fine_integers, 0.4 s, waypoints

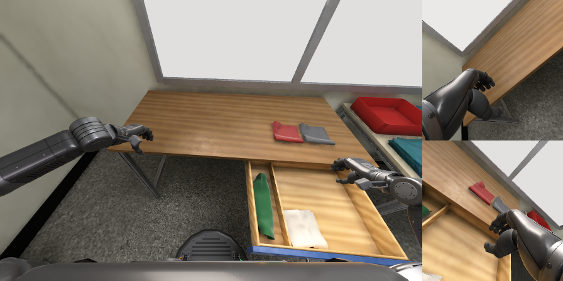R 337 -504 933, 18 -1 -98, 98 -8 18, 31, tips 15 24 124, 21 70 125, 4 70 125, -13 70 122, -28 72 109. L 439 270 994, 8 -2 -100, -97 21 -8, 56, tips 15 -11 125, 21 -82 125, 4 -83 126, -13 -83 121, -27 -85 109. Base. Head 0 49. Camera 71 0 1446, 66 0 -75, 0 -100 0
33674,-50374,93287,22080,20382,1824,3088,1507,2376,12440,2099,6953,12516,375,6975,12503,-1276,6951,12196,-2780,7153,10937,43899,27014,99392,-19390,24012,-1014,5594,1506,-1136,12453,2118,-8191,12549,390,-8269,12566,-1302,-8310,12145,-2725,-8517,10919,0,0,0,-13,8487

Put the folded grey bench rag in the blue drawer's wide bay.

33582,-50410,93266,22079,20392,1843,3084,1500,2350,12414,2101,6984,12505,372,6984,12508,-1209,6880,12187,-2768,7131,10925,43835,26983,99418,-19394,23994,-998,5598,1514,-1122,12452,2112,-8179,12550,393,-8285,12569,-1299,-8327,12147,-2714,-8515,10920,-2956,-10290,819,-12,8481
